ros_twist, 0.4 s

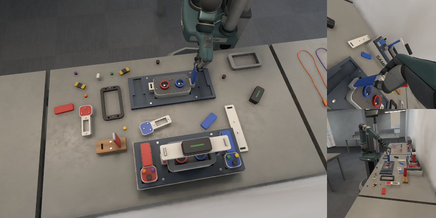R 103 432 168, 24 9 -97, -21 98 4, 7, tips 17 30 124, 16 59 126, 7 45 62. Base. Camera 233 902 826, -1 -39 -92, -100 -5 3

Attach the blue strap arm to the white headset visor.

twist: {linear: {x: 0.001, y: -0.001, z: -0.024}, angular: {x: 0.00, y: 0.00, z: 0.00}}
gripper: {position: 0.000}
thumb: {thumb_x: -0.007, thumb_y: -0.003, thumb_z: 0.002}
index: {index_x: -0.002, index_y: -0.004, index_z: -0.002}
middle: {middle_x: 0.000, middle_y: 0.000, middle_z: 0.000}
cmd_vel: {linear: {x: 0.000, y: 0.000}, angular: {z: 0.000}}
